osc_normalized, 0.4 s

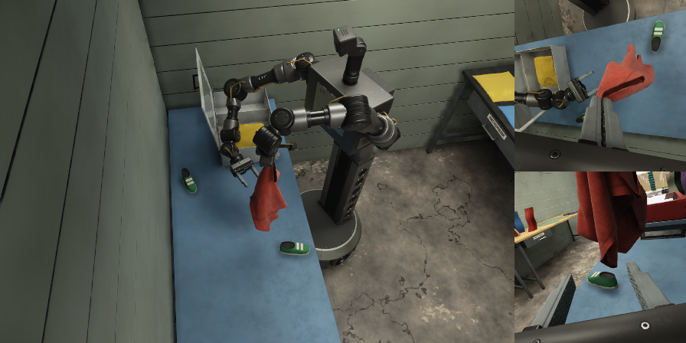R 518 -38 260, -2 99 -12, 100 2 0, 66. L 549 140 634, -26 -26 -93, 65 66 -37, 2. Base. Camera 1086 885 1772, -33 -51 -80, -84 54 0

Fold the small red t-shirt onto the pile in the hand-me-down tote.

[0.001, 0.053, -0.218, 0.024, 0.002, 0.042, -0.27, 0.000, 0.000, 0.000, 0.000, 0.000, 0.000, 1.00, 0.000, 0.000, 0.000]
